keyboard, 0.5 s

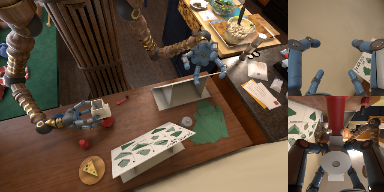R -243 754 283, 96 -1 29, -21 -71 67, 71, tips 0 -44 177, 44 0 177, 1 47 178, -47 -1 178. L 273 467 374, -25 -19 -95, -97 -4 26, 125, tips 0 73 179, 72 0 179, 0 -72 179, -72 0 179. Base. Camera 927, 3 88 47, 100 -3 0

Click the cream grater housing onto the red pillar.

R> a1 f7 x15 middle -1 0 -1 ring 0 1 0 L> x1
